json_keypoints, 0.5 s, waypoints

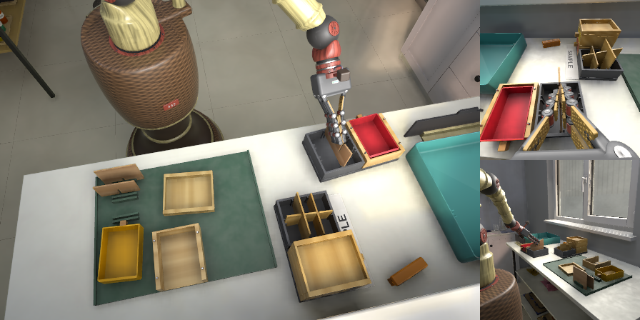R 694 307 110, 73 -22 -65, -28 -96 0, 3. Camera 939 -173 853, -40 25 -88, 55 84 -1
{"arm": {"points": [606.4, 332.5, 187.9, 697.3, 317.7, 110.0, 690.7, 295.6, 110.0]}}

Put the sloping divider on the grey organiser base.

{"arm": {"points": [606.2, 331.9, 175.8, 696.7, 315.7, 98.0, 691.1, 296.5, 98.0]}}
